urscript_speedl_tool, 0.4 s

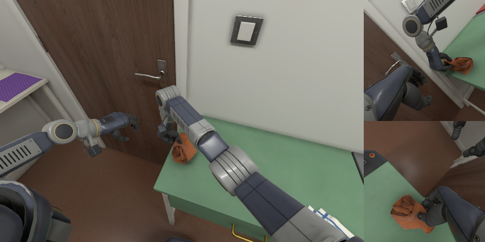R -22 595 408, 56 82 -9, -81 57 12, 3, tips 17 32 125, 22 52 126, 4 48 126, -12 47 121, -27 49 109. L -195 511 393, 24 94 24, -65 34 -67, 37, tips 15 -21 124, 21 -73 126, 4 -72 126, -13 -73 121, -28 -75 109. Base. Camera 1455, 0 75 67, 100 0 0

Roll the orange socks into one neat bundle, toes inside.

speedl(in_tool([-0.001, 0.004, -0.009, -0.02, -0.01, 0.01]), a=5) # right
rq_move(151) # right
set_thumb([-0.006, -0.099, 0.015]) # right
set_index([0.003, 0.093, 0.014]) # right
set_middle([-0.001, 0.099, 0.010]) # right
set_ring([-0.003, 0.090, 0.005]) # right
set_little([-0.006, 0.084, 0.003]) # right
speedl(in_tool([0.000, 0.000, 0.000, 0.00, 0.00, 0.00]), a=5) # left
rq_move(158) # left
set_thumb([0.000, 0.000, 0.000]) # left
set_index([0.000, 0.000, 0.000]) # left
set_middle([0.000, 0.000, 0.000]) # left
set_ring([0.000, 0.000, 0.000]) # left
set_little([0.000, 0.000, 0.000]) # left
set_base([0.000, 0.000, 0.000])
